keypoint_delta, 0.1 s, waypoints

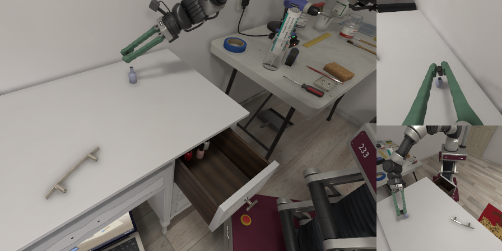R -163 367 629, -80 57 -17, -35 -22 91, 12. Camera 671, 7 73 68, 100 -9 0

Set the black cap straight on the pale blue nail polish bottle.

R500500499496497511504502491
